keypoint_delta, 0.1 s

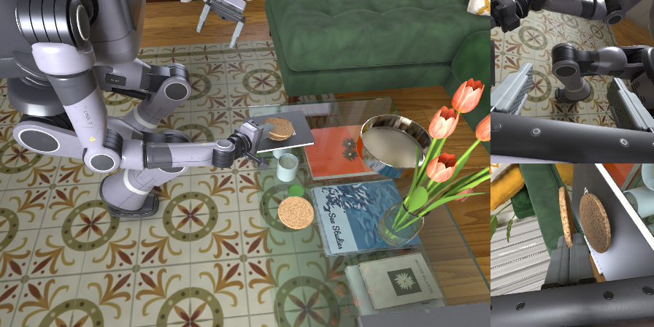R 68 739 672, 63 32 71, -21 95 -24, 5. L -87 545 871, -34 43 -84, -90 -39 17, 94. Camera 812, 0 81 59, 100 0 0

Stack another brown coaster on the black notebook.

R509505525490508505492499506 L500500500
